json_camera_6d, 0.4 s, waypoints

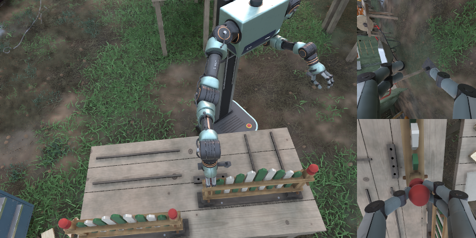R 133 254 1029, 9 62 78, 7 78 -63, 18, tips 0 -15 144, 12 19 147, -12 20 147. L 859 -195 1407, 51 85 15, -30 1 95, 48, tips 0 33 145, 12 -32 146, -12 -32 146. Base. Camera 1323, -8 -56 -82
{"right": {"position": [0.133, 0.254, 1.029], "rotation": [0.993, -0.111, -0.030, 0.068, 0.775, -0.628], "gripper": 0.018, "thumb": [0.000, -0.015, 0.144], "index": [0.012, 0.019, 0.147], "middle": [-0.012, 0.020, 0.147]}, "left": {"position": [0.859, -0.195, 1.407], "rotation": [-0.804, 0.533, -0.265, -0.304, 0.014, 0.952], "gripper": 0.048, "thumb": [0.000, 0.033, 0.145], "index": [0.012, -0.032, 0.146], "middle": [-0.012, -0.032, 0.146]}, "base": [0.000, 0.000, 0.000]}

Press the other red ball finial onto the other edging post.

{"right": {"position": [0.132, 0.251, 1.027], "rotation": [0.994, -0.110, -0.028, 0.068, 0.777, -0.626], "gripper": 0.003, "thumb": [0.000, 0.010, 0.131], "index": [0.012, -0.005, 0.137], "middle": [-0.012, -0.002, 0.137]}, "left": {"position": [0.859, -0.197, 1.408], "rotation": [-0.804, 0.532, -0.266, -0.304, 0.016, 0.952], "gripper": 0.048, "thumb": [0.000, 0.033, 0.145], "index": [0.012, -0.032, 0.146], "middle": [-0.012, -0.033, 0.146]}, "base": [0.000, 0.000, 0.000]}
